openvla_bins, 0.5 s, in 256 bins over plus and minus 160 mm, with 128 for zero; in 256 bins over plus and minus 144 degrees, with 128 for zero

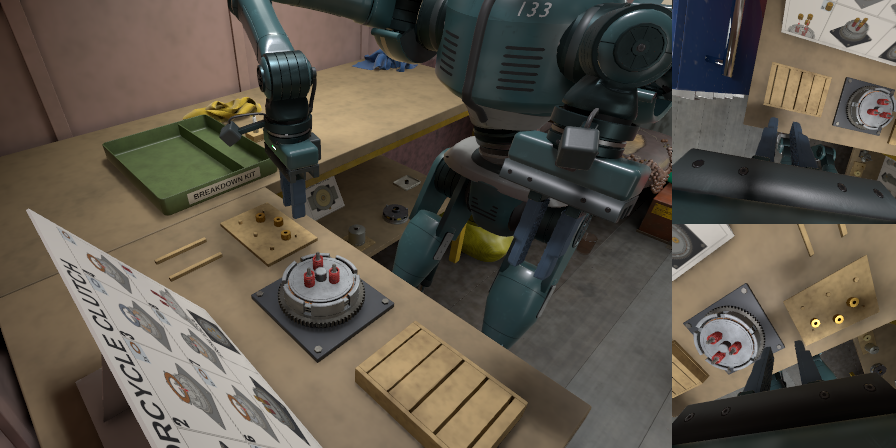R -69 -32 713, 0 81 58, -45 -52 73, 30. L 203 37 450, -18 88 43, -67 -43 60, 18. Base. Camera 515, -1 -81 -58

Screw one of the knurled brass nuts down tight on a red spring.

109 138 187 128 124 125 70 128 128 128 128 128 128 42 128 128 128
